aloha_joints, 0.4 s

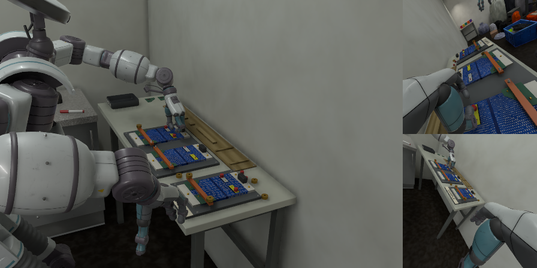R joints 97 133 -85 134 120 -46 -47, 297 -532 195, 0 0 -100, 83 56 0, 119, tips 21 -14 152, 30 130 154, 6 130 155. L joints 101 65 -93 97 117 -52 -62, 669 303 42, 0 -3 -100, -19 98 -3, 10, tips 24 -36 133, 26 -80 135, 8 -54 93. Torso joints 462. Base. Camera 41 -1286 824, 39 82 -42, 91 -42 2
[1.764, 1.138, -1.620, 1.697, 2.041, -0.911, -1.079, 0.09, 0.024, -0.036, 0.133, 0.026, -0.080, 0.135, 0.008, -0.054, 0.093, 1.688, 2.313, -1.492, 2.331, 2.098, -0.802, -0.825, 1.00, 0.021, -0.014, 0.152, 0.030, 0.130, 0.154, 0.006, 0.130, 0.155, 0.462, 0.000, 0.000, 0.000]

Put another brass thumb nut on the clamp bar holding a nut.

[1.820, 1.153, -1.693, 1.863, 1.827, -0.735, -0.668, 0.15, 0.024, -0.031, 0.133, 0.025, -0.085, 0.135, 0.008, -0.055, 0.093, 1.687, 2.312, -1.492, 2.331, 2.097, -0.802, -0.824, 1.00, 0.021, -0.014, 0.152, 0.030, 0.130, 0.154, 0.006, 0.130, 0.155, 0.462, 0.000, 0.000, 0.000]
